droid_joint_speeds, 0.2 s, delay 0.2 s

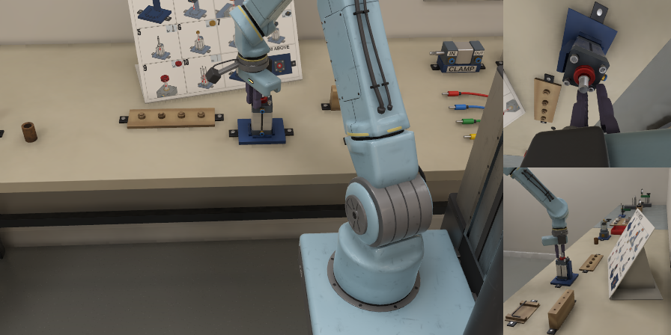R joints 71 31 8 109 -19 47 75, 260 -439 109, 0 0 -100, -55 83 0, 13. Torso joints 534. Camera 323 706 901, -4 -75 -66, -100 5 1

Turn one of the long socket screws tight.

[0.16, 0.01, 0.22, 0.03, -0.20, 0.04, -0.83, 1.00, -0.002]
